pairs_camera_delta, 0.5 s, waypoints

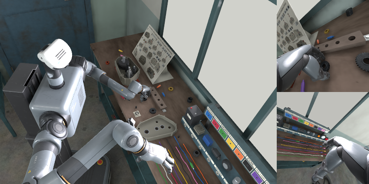R 60 270 906, -5 66 75, 99 10 -2, 96, tips 17 -13 122, 29 106 123, 6 107 125, -18 107 121. L 45 40 1690, -5 66 75, -59 59 -55, 46, tips 16 -15 124, 26 -78 125, 6 -77 125, -13 -40 66. Base. Camera 1303, 5 -66 -75

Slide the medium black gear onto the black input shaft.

R: position x=+0 y=+0 z=+0 rotation rx=-0.1 ry=+0.0 rz=+0.0 | L: position x=+0 y=+3 z=+3 rotation rx=-0.2 ry=+0.1 rz=+0.0 grip=-24 thumb thumb_x=+0 thumb_y=-6 thumb_z=+0 index index_x=-1 index_y=+10 index_z=+0 middle middle_x=+0 middle_y=+8 middle_z=+0 ring ring_x=+0 ring_y=+0 ring_z=-1 | base forward=+0 left=+0 turn_left=+0.0
